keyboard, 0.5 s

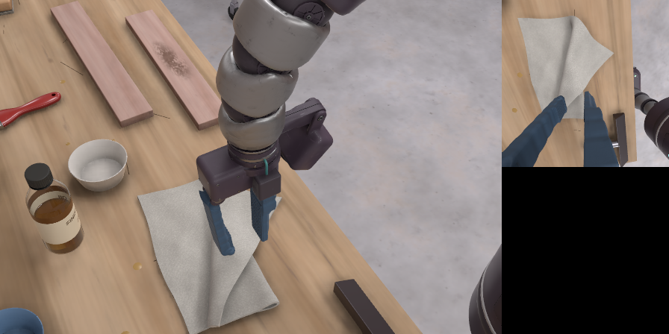R 14 699 500, 4 100 3, 89 -5 46, 43. Camera 783, 1 74 67, 100 -1 0

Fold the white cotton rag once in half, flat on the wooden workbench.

> d37 f3 w90 q2 z11
